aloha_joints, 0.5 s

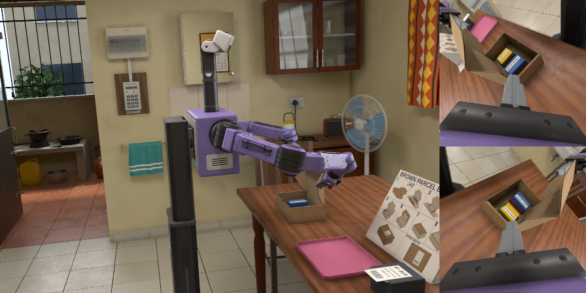R joints 72 60 92 96 -25 -75 67, 475 -144 945, -18 78 -60, 55 59 60, 0. L joints 72 64 93 86 -15 -92 62, 484 238 945, -22 -77 -60, -52 61 -60, 0. Torso joints 783. Base. Camera -240 -1903 1476, 16 97 -18, 98 -17 -6
[1.259, 1.119, 1.626, 1.499, -0.264, -1.600, 1.080, 0.00, 1.263, 1.040, 1.606, 1.677, -0.440, -1.301, 1.174, 0.00, 0.783, 0.000, 0.000, 0.000]

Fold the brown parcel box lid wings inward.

[1.264, 0.928, 1.498, 1.108, 0.305, -1.945, 1.924, 0.80, 1.252, 0.914, 1.502, 1.357, 0.135, -1.548, 1.828, 0.90, 0.782, 0.000, 0.000, 0.000]
